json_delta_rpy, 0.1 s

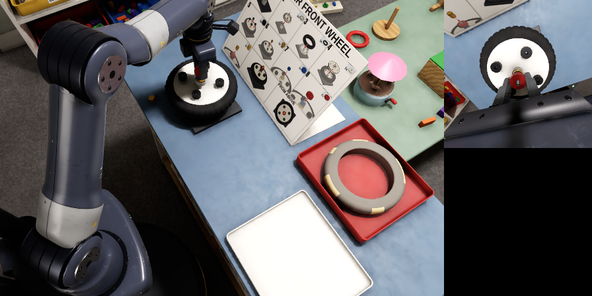R 518 297 136, -1 0 -100, -12 -99 0, 32. Base. Camera 249 -266 843, 24 41 -88, 86 -51 0

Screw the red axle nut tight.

{"arm": {"rotation": {"roll": 0.0, "pitch": 0.0, "yaw": -11.3}, "grip": 0.00}}
